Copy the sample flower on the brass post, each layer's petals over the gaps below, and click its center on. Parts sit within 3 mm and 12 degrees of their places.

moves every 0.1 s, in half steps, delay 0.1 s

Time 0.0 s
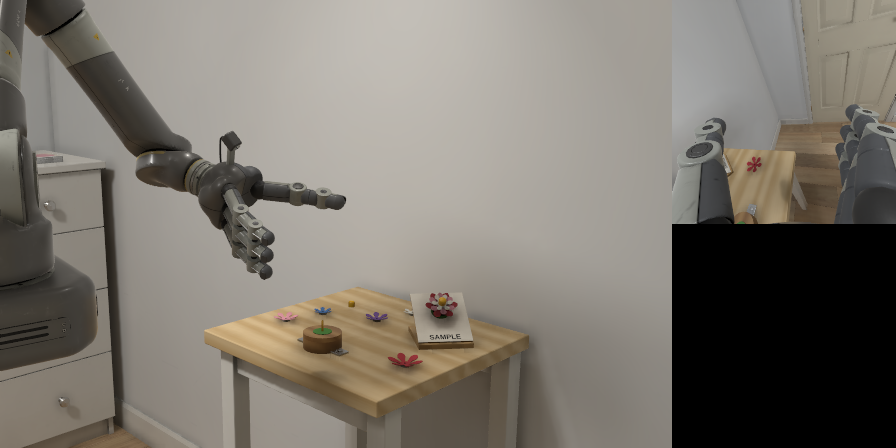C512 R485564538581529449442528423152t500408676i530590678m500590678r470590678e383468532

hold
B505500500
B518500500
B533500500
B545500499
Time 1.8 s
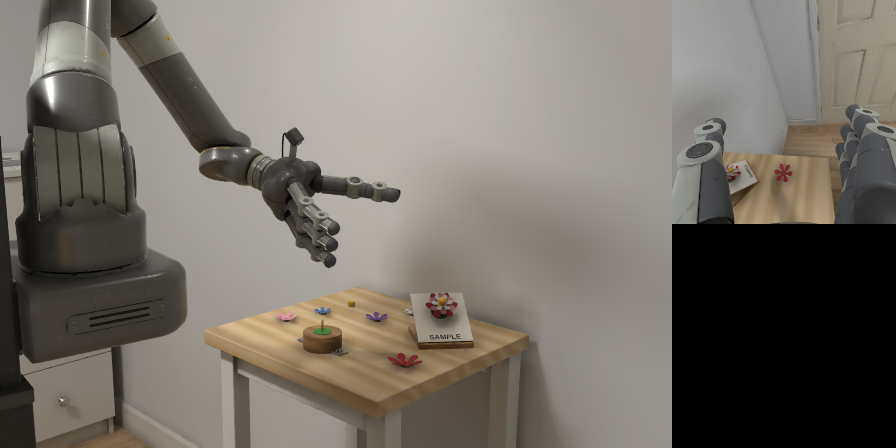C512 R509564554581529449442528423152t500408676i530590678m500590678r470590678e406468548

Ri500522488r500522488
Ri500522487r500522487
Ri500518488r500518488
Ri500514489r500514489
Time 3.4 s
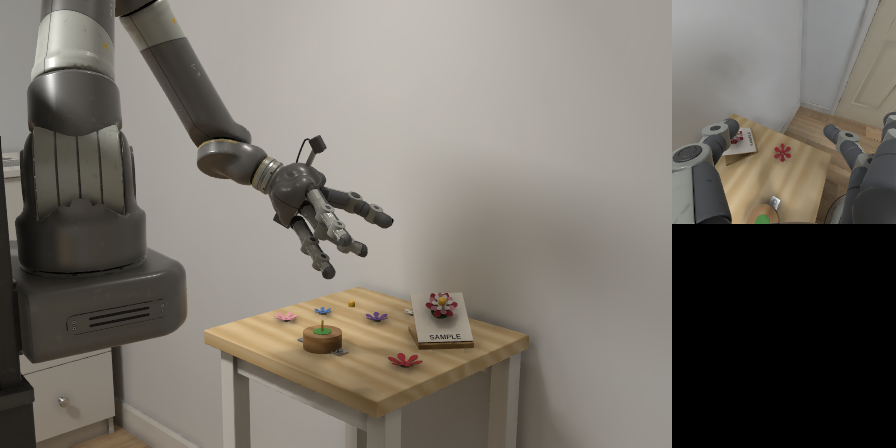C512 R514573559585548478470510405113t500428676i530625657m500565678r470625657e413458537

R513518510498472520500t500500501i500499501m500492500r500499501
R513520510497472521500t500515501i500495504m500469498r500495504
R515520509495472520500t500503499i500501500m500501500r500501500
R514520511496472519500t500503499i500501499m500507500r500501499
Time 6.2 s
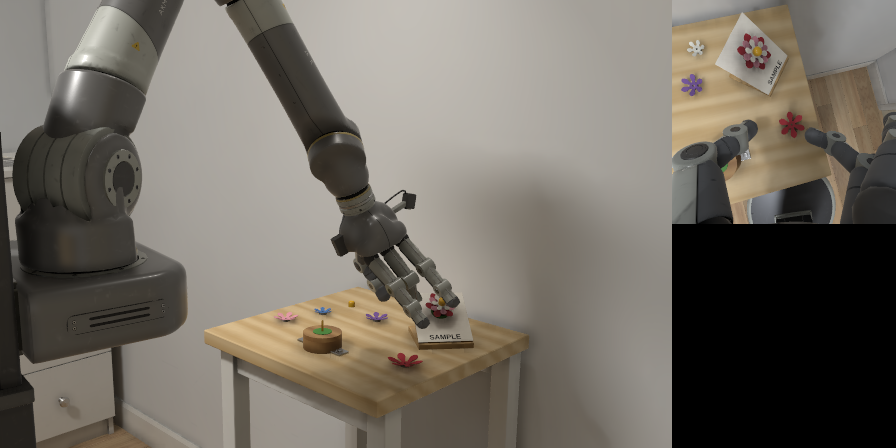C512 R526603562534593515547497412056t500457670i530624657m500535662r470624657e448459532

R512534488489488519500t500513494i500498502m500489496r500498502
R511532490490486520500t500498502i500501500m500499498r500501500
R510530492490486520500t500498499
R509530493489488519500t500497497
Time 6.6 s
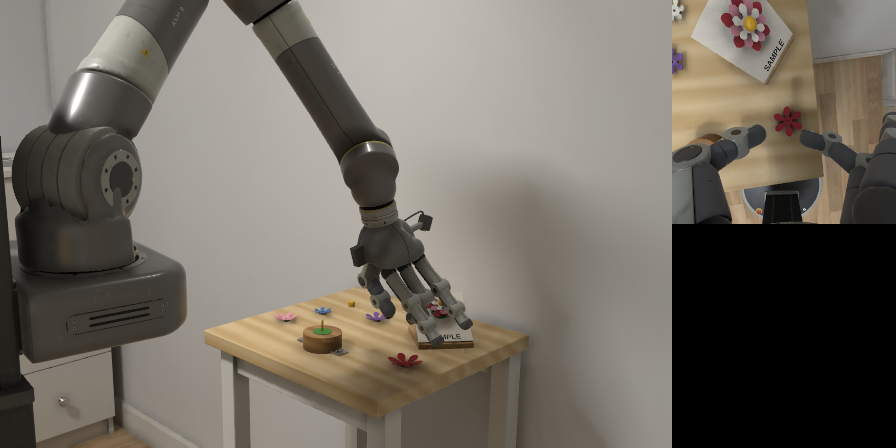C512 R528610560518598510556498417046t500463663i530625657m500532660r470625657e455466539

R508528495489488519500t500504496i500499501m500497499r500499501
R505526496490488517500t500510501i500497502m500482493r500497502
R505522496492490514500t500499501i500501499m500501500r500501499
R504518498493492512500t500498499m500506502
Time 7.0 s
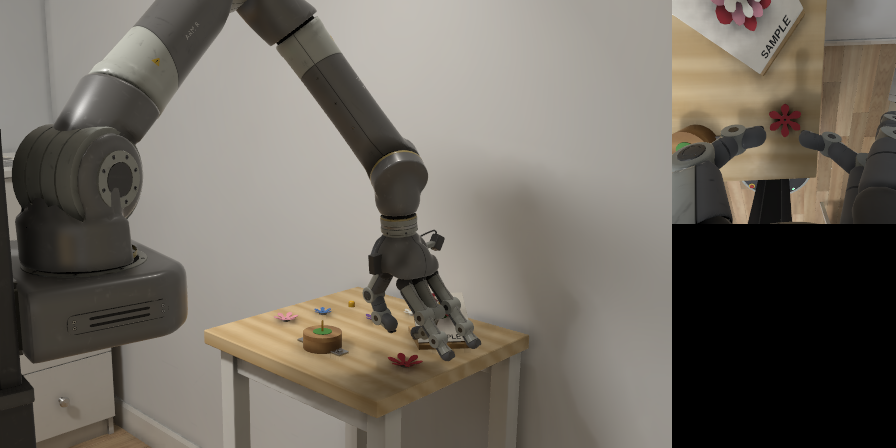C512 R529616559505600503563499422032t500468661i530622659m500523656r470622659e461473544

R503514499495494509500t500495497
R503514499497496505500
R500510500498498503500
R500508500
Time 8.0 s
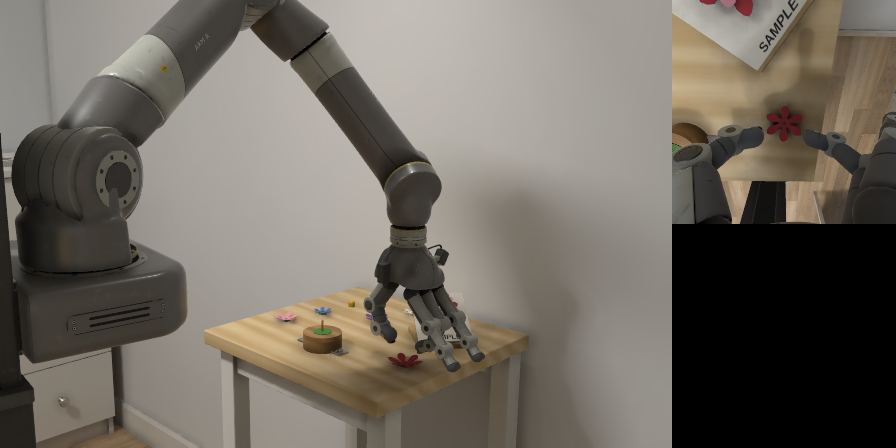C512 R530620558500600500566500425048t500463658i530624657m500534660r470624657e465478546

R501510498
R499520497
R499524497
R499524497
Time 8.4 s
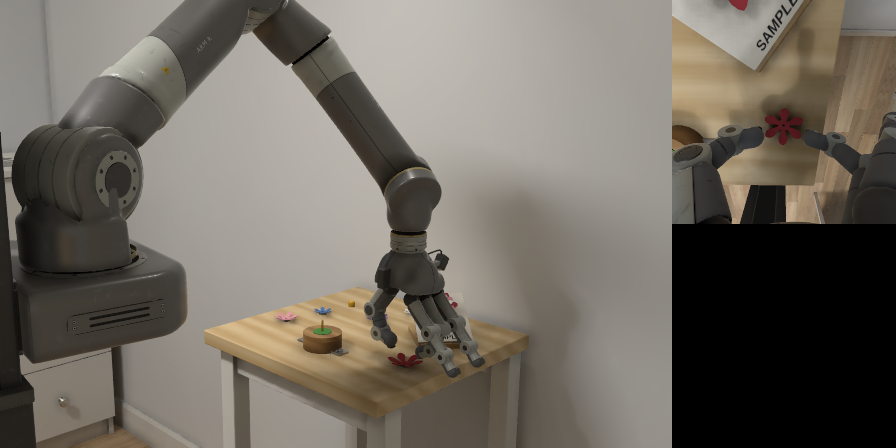C512 R530625558500600500566500425048t500463658i530624657m500534660r470624657e466480547

R500520500
R500516500
R500510500
hold
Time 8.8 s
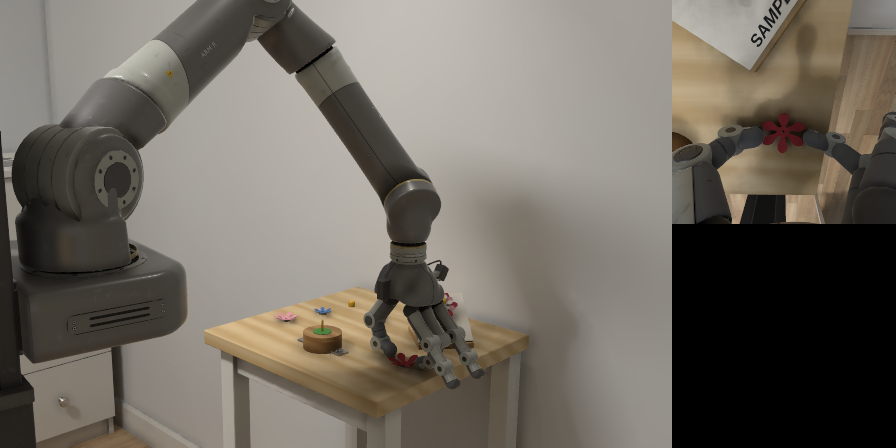C512 R530628558500600500566500425048t500463658i530624657m500534660r470624657e468482548

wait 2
Rt500504500m500495500
hold
Rm500495500
Rt500505500m500495500
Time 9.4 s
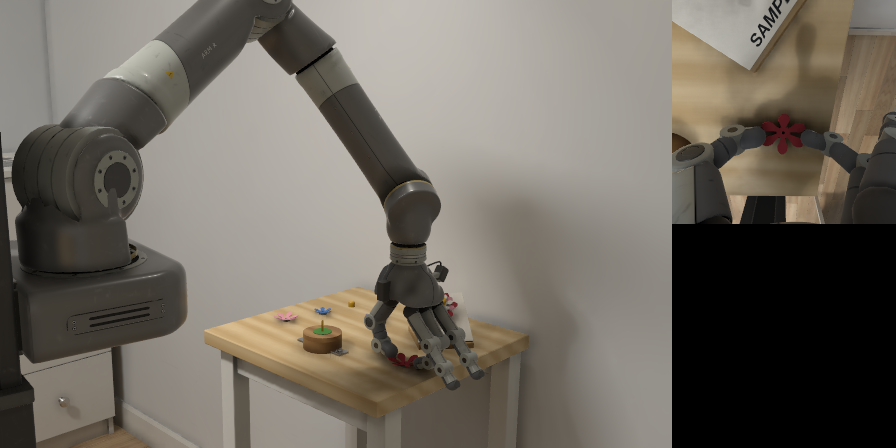C512 R530628558500600500566500425039t500467658i530624657m500529660r470624657e468482548

Rt500501500m500499500
Rt500502500i500498502m500497499r500498502
Ri500495505r500495505
R500500500t500503499i500493506m500496498r500493506
R500498500
R500496500i500495504m500497499r500495504
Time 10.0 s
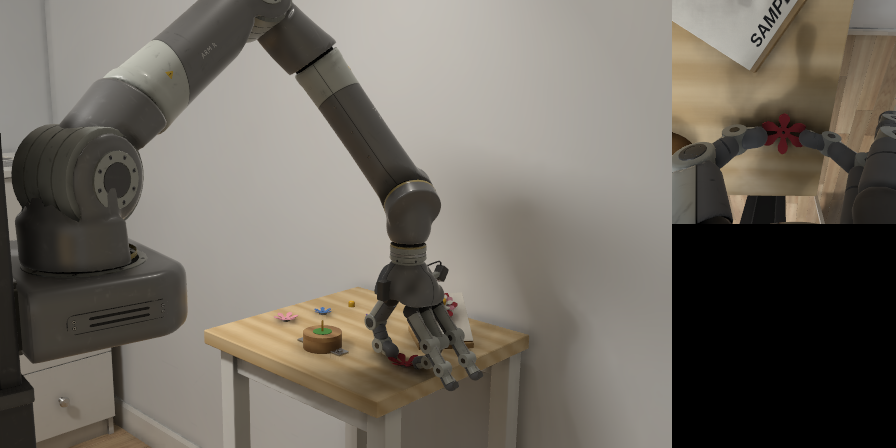C512 R530627558500600500566500425036t500468657i530618662m500528659r470618662e468482548

R500488500i500496503r500496503
R500478500t500502500i500496503m500498500r500496503
R495464501500498500500i500497502r500497502
R489446507500496500500i500497502r500497502
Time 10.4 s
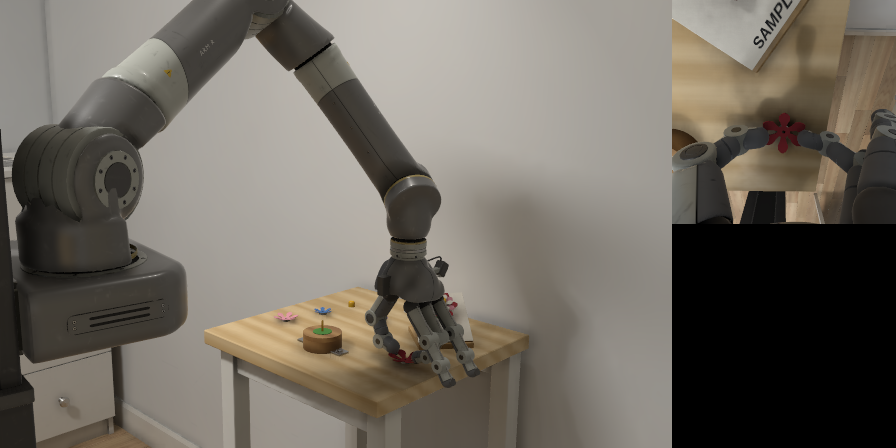C512 R529624558500600500566500425034t500470657i530615665m500527659r470615665e465479546

R474438517500488500500t500502500i500497502m500497500r500497502
R453438532500478500500i500497502r500497502
R438450542500470500500i500497502
R429464548499466502500
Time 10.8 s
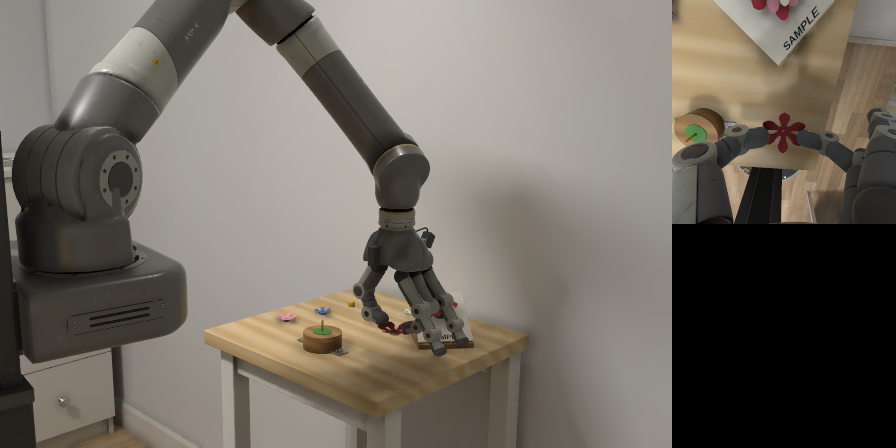C512 R520609565501600501577500436033t500470658i530611668m500526660r470611668e455469543

R426478549499464502500t500503499i500498501m500497499r500498501
R426488549500464500500
R431496545500468500500
R439502540499472502500
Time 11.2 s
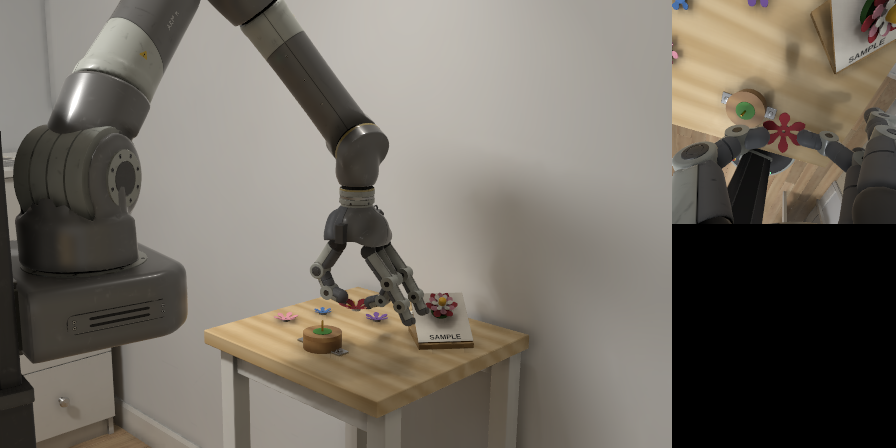C512 R505606574501600500590500456033t500470658i530609669m500526660r470609669e445464542

R453508532499478502500
R468514523502484501500
R481516512502492501500
R492512505
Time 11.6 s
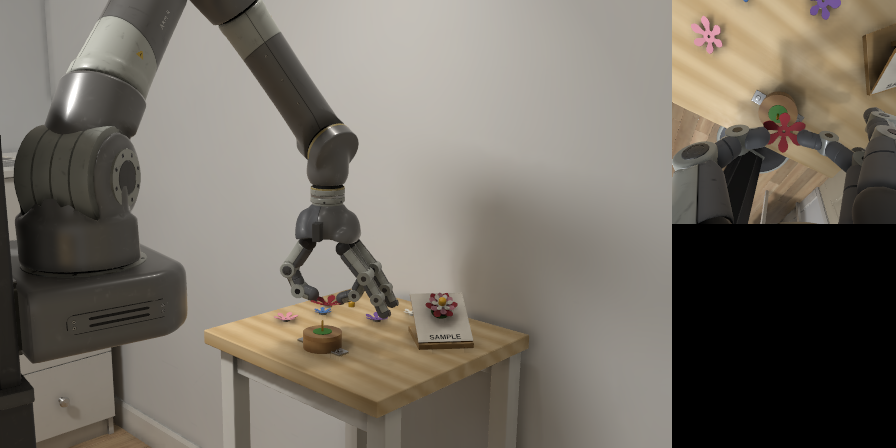C512 R496608580500600500596500470033t500471658i530609669m500526660r470609669e442465544

R499508502500500500500
hold
hold
hold
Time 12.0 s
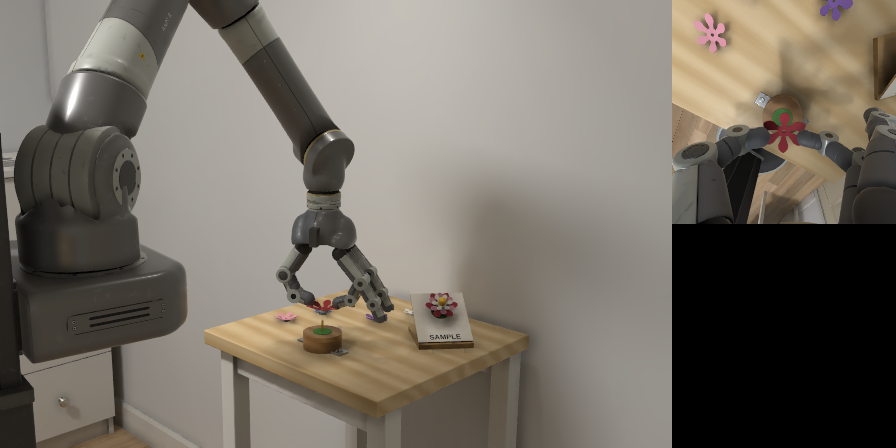C512 R495610581500600500596500471033t500471658i530609669m500526660r470609669e442466545

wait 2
R497510501
R496518502
R499518502
R500514500
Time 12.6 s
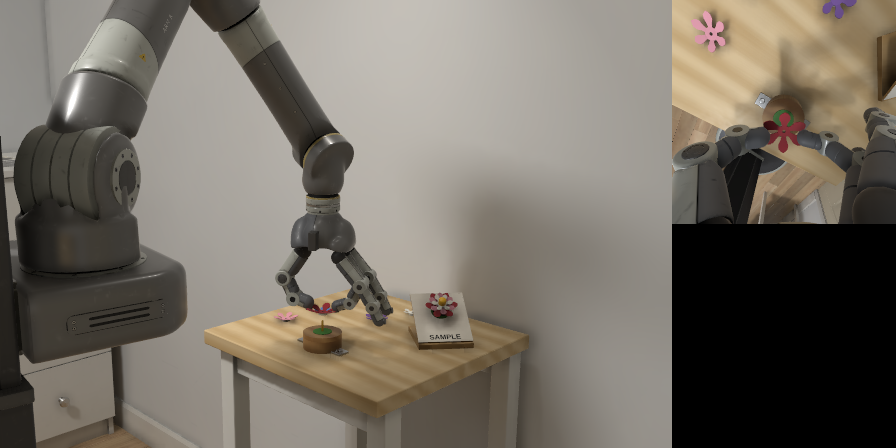C512 R495612581500600500596500471033t500471658i530609669m500526660r470609669e443467546

R500510500
R500510500
R500512500
R498512499
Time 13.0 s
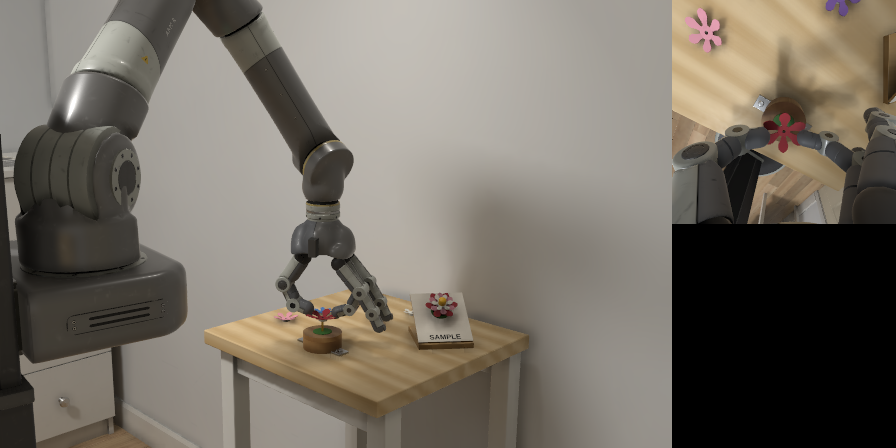C512 R495615581500600500596500471033t500471658i530609669m500526660r470609669e444469547

R500506500
hold
hold
hold
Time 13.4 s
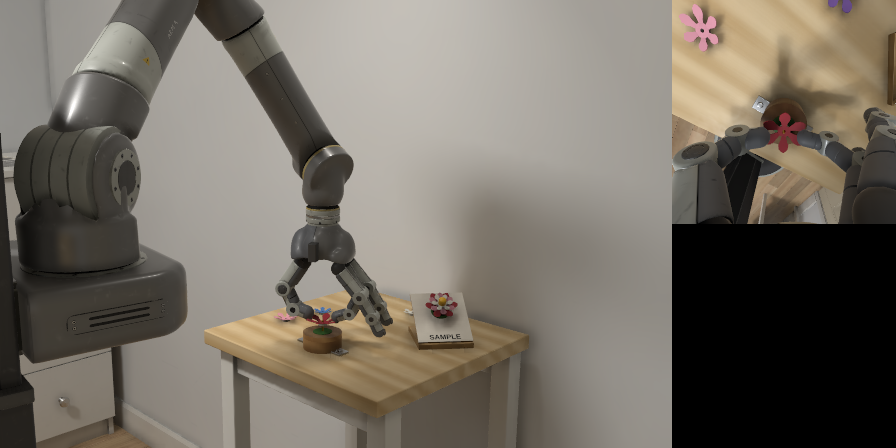C512 R495616581500600500596500471032t500471658i530609669m500526660r470609669e444469548

hold
hold
R500508500
R500514500
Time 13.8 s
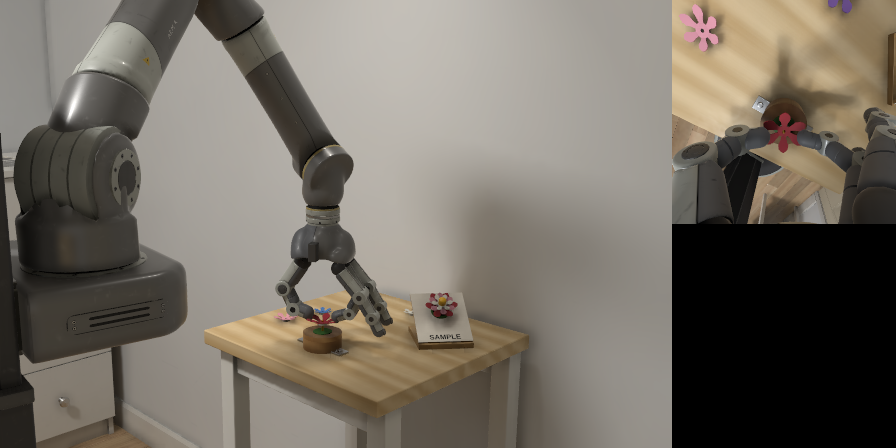C512 R495616581500600500596500471032t500471658i530609669m500526660r470609669e445469548

R500516500
R498512499
hold
R501500498
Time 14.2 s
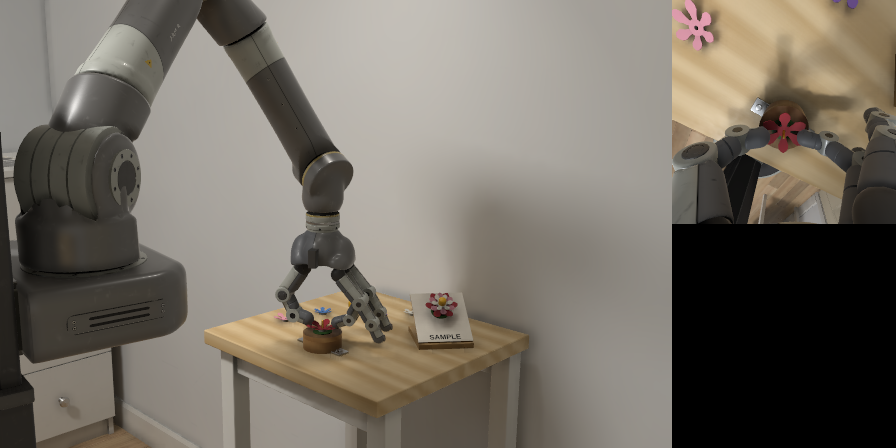C512 R495619581500600500596500471032t500471658i530609669m500526660r470609669e446471549

hold
hold
Ri500499500r500499500
R500498500t500500499i500503498m500499499r500503498
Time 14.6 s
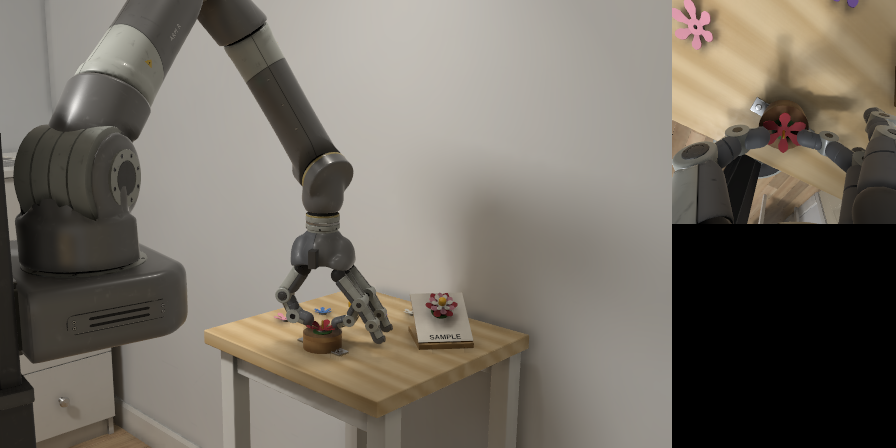C512 R495619581500600500596500471032t500471658i530609669m500526660r470609669e446471549

Rt500496500i500511492m500504500r500511492
Rt500493500i500514490m500508500r500514490
Rt500492500i500512491m500509500r500512491
Rt500495500i500508494m500506500r500508494
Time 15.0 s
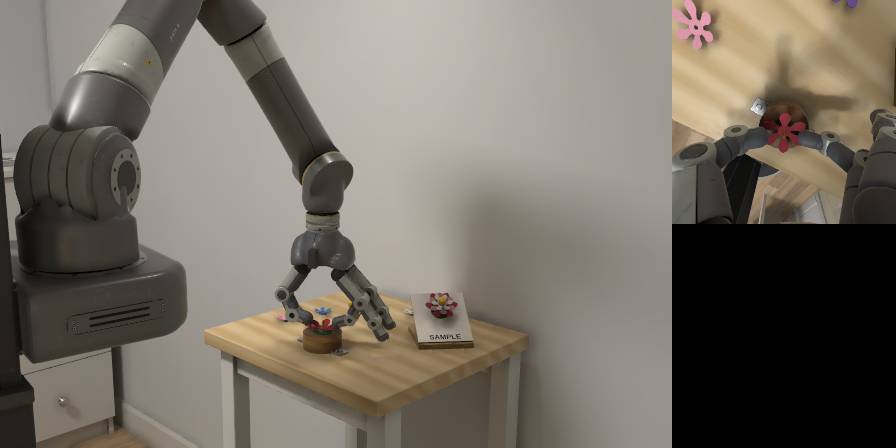C512 R495619581500600500596500471044t500466658i530621660m500532660r470621660e446471549

Rm500502500
hold
hold
R499490502503500499500
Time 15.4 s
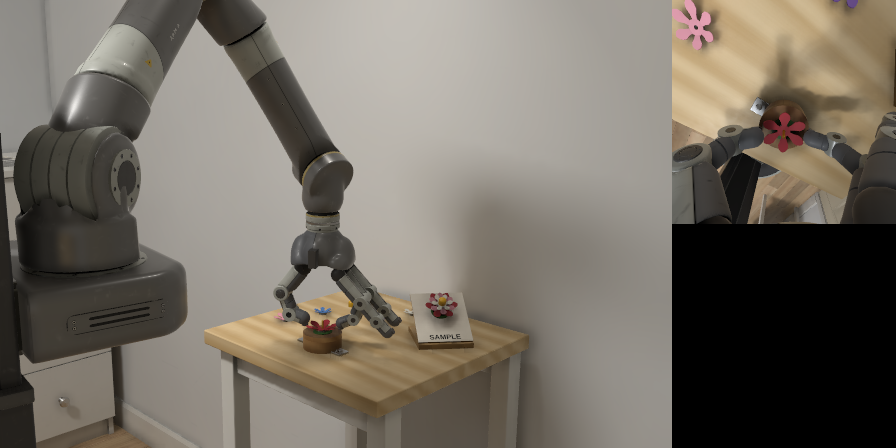C512 R495619581500600500596500471048t500463657i530624658m500535660r470624658e446471549

R498480503508502498500
R495478504517502494500
R494484506526500492500
R492488509528500491500
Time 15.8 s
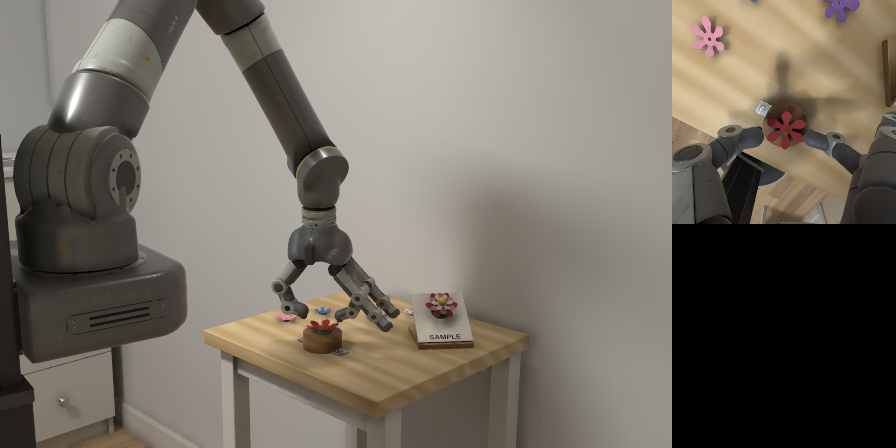C512 R494615583505599515595500470048t500463658i530624658m500535660r470624658e447465541

R493490512528500491500
R493494512523500493500
R495496509516500496500
R495496509513500498500
